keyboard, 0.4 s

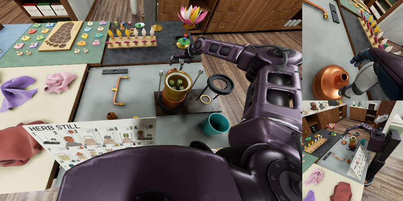R 158 465 502, 0 100 0, -75 0 66, 60, tips 13 3 105, 20 75 105, 5 75 105, -8 34 56, -18 33 50. Base. Camera 579, 0 88 47, 100 0 0

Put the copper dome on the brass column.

> f10 x14 thumb 0 3 0 index 0 -1 0 middle 0 -2 0 ring 0 -1 0 little 1 0 0
